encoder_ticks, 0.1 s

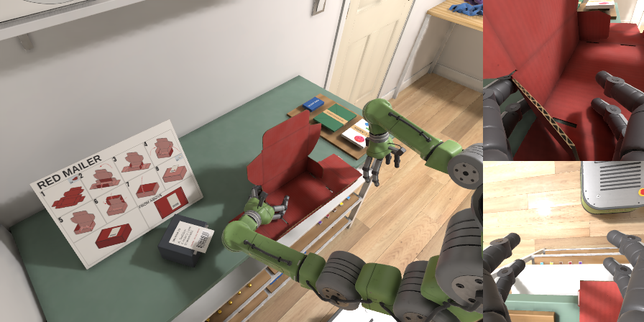R joints 7 -26 96 21 48 -145 -38, 388 -275 853, -35 -11 -93, 2 99 -13, 100, tips 18 -58 147, 18 58 147, -18 59 146, -18 -58 146. L joints 16 3 38 36 103 -100 14, 575 90 834, 30 -89 -33, -95 -29 -10, 72, tips 19 44 147, 18 -44 147, -18 -44 146, -18 44 146. Torso joints 701. Base. Camera 149 587 1703, 52 -44 -73, -64 -77 0
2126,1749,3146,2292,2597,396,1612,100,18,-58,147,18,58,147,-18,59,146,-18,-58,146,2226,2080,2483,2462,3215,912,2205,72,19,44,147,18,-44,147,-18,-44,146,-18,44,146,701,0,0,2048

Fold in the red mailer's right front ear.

2110,1721,3139,2314,2659,367,1651,100,18,-58,146,18,58,146,-18,58,146,-18,-57,147,2224,2080,2466,2465,3199,931,2162,57,18,44,147,18,-38,147,-18,-43,146,-18,33,146,700,0,0,2048
